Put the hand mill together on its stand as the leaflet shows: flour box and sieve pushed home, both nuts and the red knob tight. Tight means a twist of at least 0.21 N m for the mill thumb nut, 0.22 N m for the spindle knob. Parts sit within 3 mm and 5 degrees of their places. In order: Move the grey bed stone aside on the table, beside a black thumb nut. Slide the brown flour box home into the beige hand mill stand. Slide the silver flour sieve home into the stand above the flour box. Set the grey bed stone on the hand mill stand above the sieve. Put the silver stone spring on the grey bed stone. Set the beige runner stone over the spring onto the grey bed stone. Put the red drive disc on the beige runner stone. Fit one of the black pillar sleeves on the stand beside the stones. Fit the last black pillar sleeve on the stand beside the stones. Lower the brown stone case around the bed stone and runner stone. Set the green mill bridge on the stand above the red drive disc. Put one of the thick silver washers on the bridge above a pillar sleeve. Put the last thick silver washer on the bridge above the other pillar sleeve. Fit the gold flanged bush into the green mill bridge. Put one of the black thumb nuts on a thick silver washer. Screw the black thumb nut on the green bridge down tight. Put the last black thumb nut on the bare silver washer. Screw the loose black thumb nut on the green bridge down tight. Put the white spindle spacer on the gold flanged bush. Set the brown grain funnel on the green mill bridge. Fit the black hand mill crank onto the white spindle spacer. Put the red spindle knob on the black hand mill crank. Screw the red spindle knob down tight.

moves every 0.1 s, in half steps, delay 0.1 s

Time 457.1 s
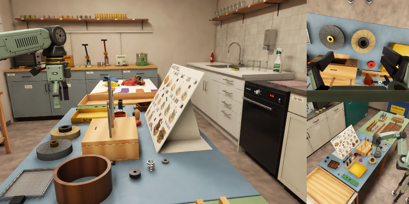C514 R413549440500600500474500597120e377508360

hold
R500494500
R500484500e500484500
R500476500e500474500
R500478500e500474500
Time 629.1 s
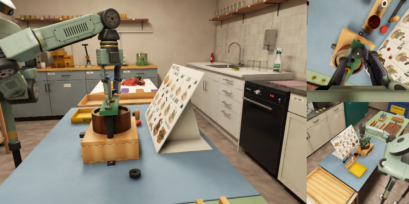C514 R461536444499600500588501548029e389506400

R501498501500622500500e499502499
R501498501500620500500e500500500
R501498501500620500500e499498501
R501498501499622499500e500502500
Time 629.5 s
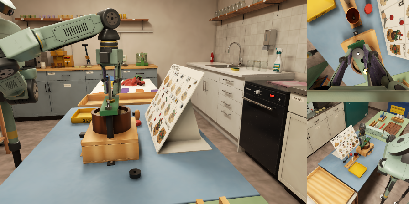C514 R460536444499600500593501463029e389506400

R501500501499622499500e501502499
R503500500499622499500e500500500
R501500499499622499500e497496500
R501500499499622499500e497496500
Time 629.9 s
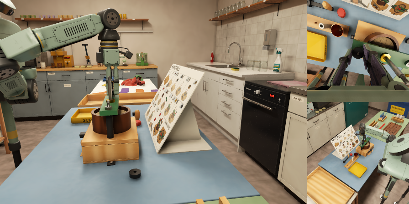C514 R460536445499600500528500404029e389506400

R501500499499620499500e500500500
R501500499499620499500e501502501
R500500500497624500500e497498500
R500500500497624500500e499496501
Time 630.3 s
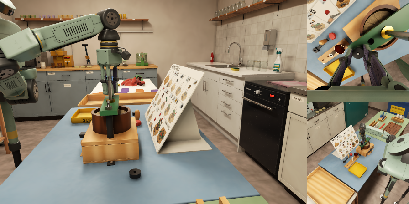C514 R461536445500600500444500417029e389506400

R499500499499620501500e503502500
R499500499499618501500e503502500
R499500499499618501500e500498500
R499500499500612500500e499496501
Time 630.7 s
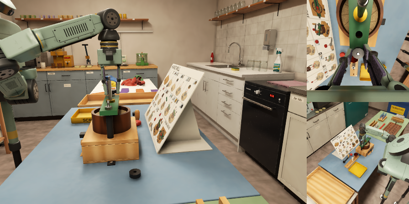C514 R461536445500600500400500494029e389506400

R499498499500574500500
hold
hold
hold
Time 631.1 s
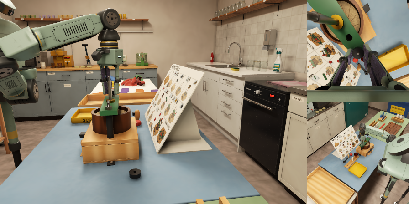C514 R461536444500600500411500546029e388505400

R497498500500454500511e504506498
R497498500500408500500e508512497
R497498500500386500500e511516497
R500500500500386500500e506508500
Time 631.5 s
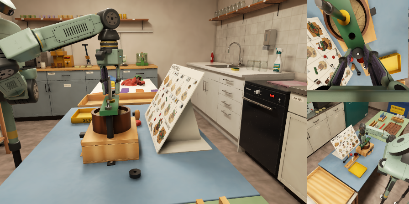C514 R461535444500600500401500515033e389506400

R501502501500390500500e503498503
R500500500500390500500e501500501
R500500500500390500500e499496501
R500500500500390500500e503502500
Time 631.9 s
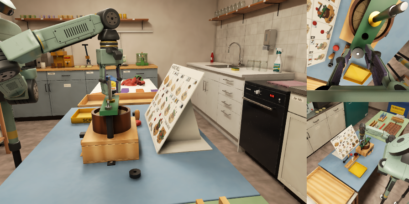C514 R460536444500600500430500429040e390507399

R500500500500390500500e503500500
R500502500500388500500e503502500
R500500500500388500500e500500500
R500500500500388500500e499496501
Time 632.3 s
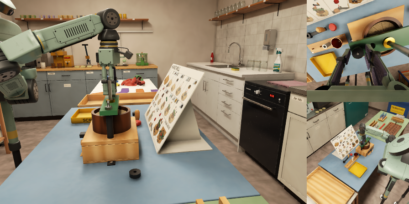C514 R461536444500600500495500400040e390508399

R500500500500390500500e501500501
R500500500501390501500e499496501
R500500500501390501500e500498500
R500500500500388500500e500498500
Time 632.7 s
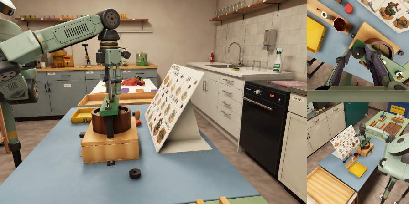C514 R461536445500600500571500429040e390507399

R500500500500386500500e503504500
R500500500500388500500e501502501
R500500500500388500500e499498501
R500500500500386500500e501502499
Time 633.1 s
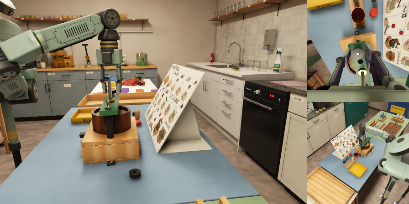C514 R461536445500600500600500504040e390508399

R500500500500388500500e497496500
R500500500501388501500e500498500
R500500500501390501500e499496501
R500500500500386500500e504506498
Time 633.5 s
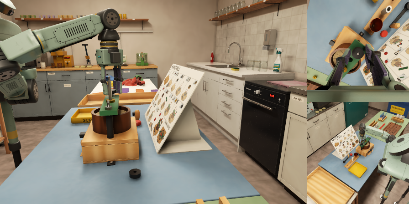C514 R461536444500600500565500576040e390507399

R500500500500386500500e501506499
R500500500500394500460
R500500500500436500500
R500500500500474500500
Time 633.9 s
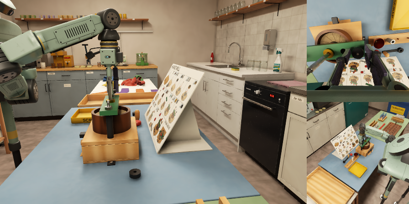C514 R460536444500600500489500599040e391509399

hold
hold
hold
hold
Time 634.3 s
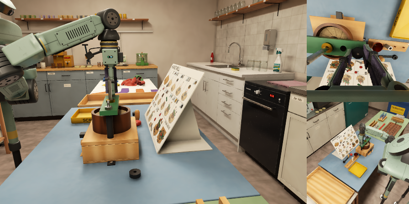C514 R461536444500600500478500597029e392510399

hold
hold
hold
R500500500500546500500e486476503
R500500500500592500500
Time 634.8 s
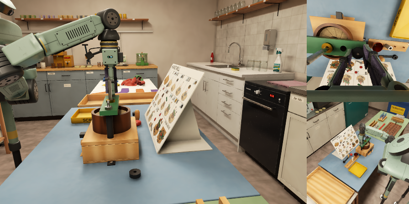C514 R461536444500600500478500598029e392510399

R500500500500608500500e485476505
R500500500500612500500e499498501
R500500500500612500500e500502500
R500500500500610500500e500498500
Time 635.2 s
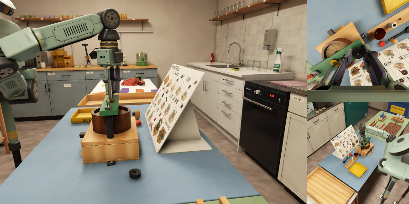C514 R461536444500600500550500587029e389506400

R500500500500612500500e500498500
R500500500499612499500e503504500
R500500500499612499500e503504500
R500500500500612500500e501498501
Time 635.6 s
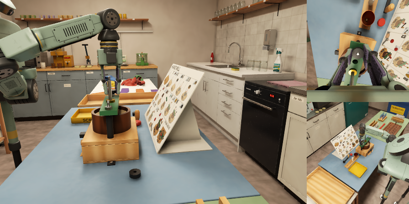C514 R461536444500600500597500523029e389506400

R500500500500614500500e501498501
R500500500500610500500e501498501
R500500500500612500500e500500500
R500500500500610500500e500500500
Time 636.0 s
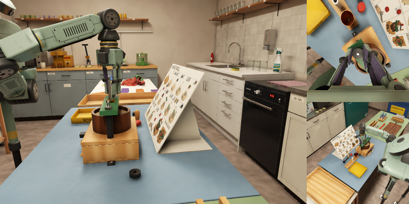C514 R461536445500600500583500444029e389506400

R500500500500612500500e503502500
R500500500500610500500e500500500
R500500500500610500500e499498501
R500500500500606500500e503502500
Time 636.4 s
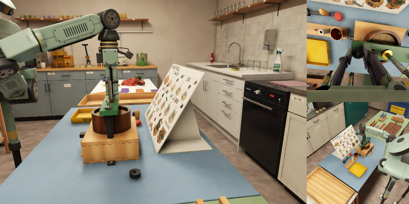C514 R461536445500600500505500400029e389506400

R500500500499584501500e500500500
R500500500499558501500
R500500500500548500500e499498501
R500500500499544499500e501504499
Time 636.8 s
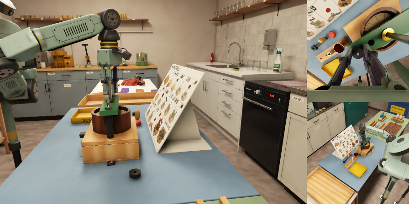C514 R461536445499600500454500411029e389505400

R500500500499544499500e504504498
R500500500500544500500
R500500500500544500500e503502500
R500500500500544500500
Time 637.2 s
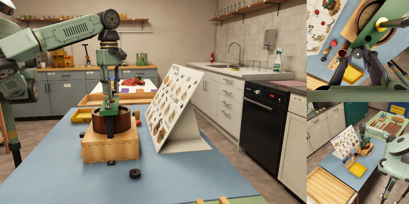C514 R461536444500600500428500431029e389505400

R499500501500544500500e500498503
R499500501500542500500e501500501
R499500501500542500500e503502500
R500500500500544500500e503500500
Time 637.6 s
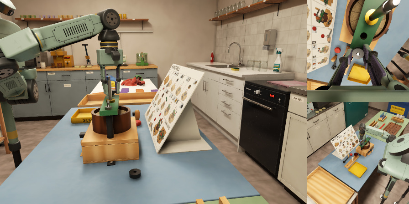C514 R461536444500600500410500457029e389506400

R500500500500544500500e503502500
R499500501500540500500e501500501
R499500501500532500500
R500500500500494500500
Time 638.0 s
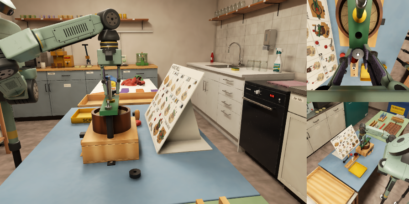C514 R461536444500600500401500488028e389506400

hold
hold
hold
hold
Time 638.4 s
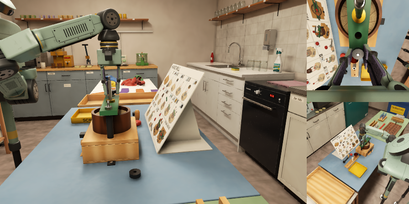C514 R461536444500600500401500486028e389506400

R500500503500508500500
R499500504501518501500
R499500504501522501500e504500501
R499500504500522500500
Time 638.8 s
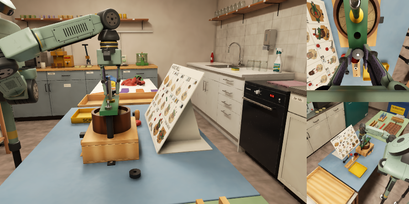C514 R461536444500600500400500493028e389506400

R499500504500516500500
hold
hold
R500500500500500500500
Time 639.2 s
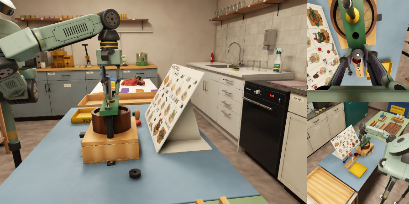C514 R461536444500600500400500501028e389505400

hold
hold
hold
R500500500
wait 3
R500500500500500500515
hold
hold
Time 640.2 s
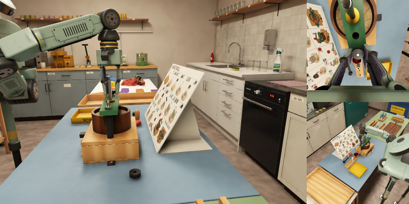C514 R461536444500600500400500501029e389505400

hold
hold
hold
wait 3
R499500501500502500500
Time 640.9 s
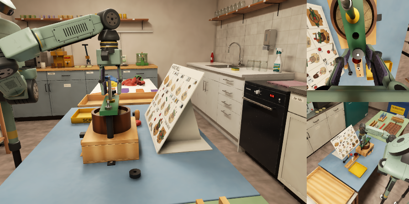C514 R461536444500600500400500501043e389505400

hold
hold
R501498501500500500506
R504480501e514504505
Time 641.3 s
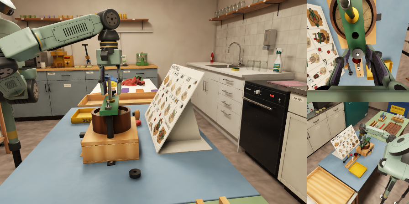C514 R461536444500600500400500502043e388505400

R511462500501498501500e523498510
R538464486501488501500e533496517
R564476469500476500500
R580492449500460500500
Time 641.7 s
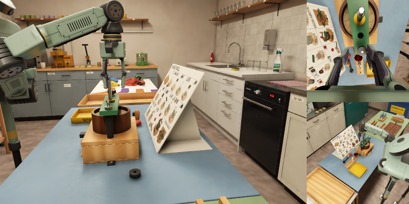C514 R466529442499600501400499496049e393505402

R585504435500446500500e549506527
R578512428499438499500
R569518422500436497500
R557526419500434497500e520506513
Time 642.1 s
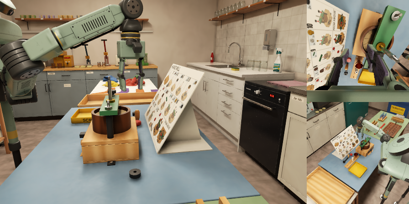C514 R483530429498600501409499458049e404507408

R544532415500434497500e512502508
R530530418498436496500e508512500
R522536417497436497500
R515542416499434499500
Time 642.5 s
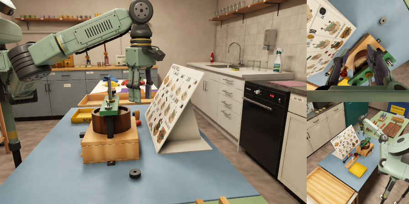C514 R491536411499600501439500421049e408509410

R507546416499434499500
R498552417499434499500
R491554421499436499500
R484564420499436499500
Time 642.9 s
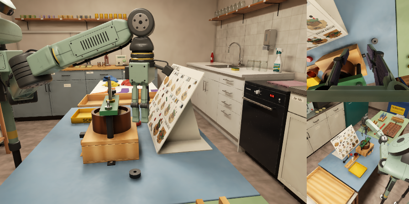C514 R492546394499600500483500401049e409514408

R480574424501436499500
R478582436500442500500
R480580454499454499500
R486568474499470499500
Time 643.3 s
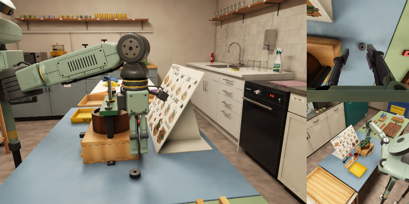C514 R488562379499600500527501404049e405523402

R492554488500484500500
R498530496
hold
hold
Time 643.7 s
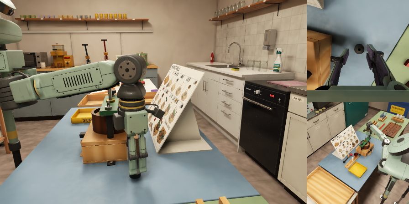C514 R486572376499600500538501407049e401529398

hold
hold
hold
R501518499
R503536497
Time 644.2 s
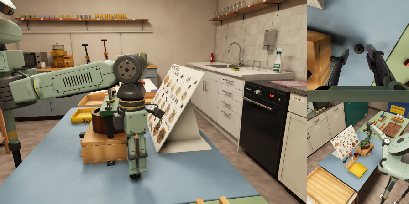C514 R486572376500600500537500407049e401529398

R503536497
R500520500
R500508500
hold
